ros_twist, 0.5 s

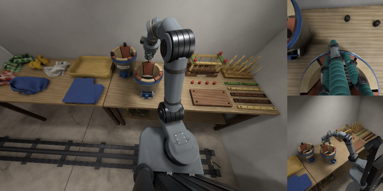R 690 171 254, 50 8 -86, 58 -77 27, 34. Base. Camera 10 173 724, 54 3 -84, 6 -100 0

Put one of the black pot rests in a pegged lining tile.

twist: {linear: {x: -0.002, y: 0.000, z: -0.018}, angular: {x: -0.02, y: 0.00, z: 0.00}}
gripper: {position: 0.001}
cmd_vel: {linear: {x: 0.000, y: 0.000}, angular: {z: 0.000}}
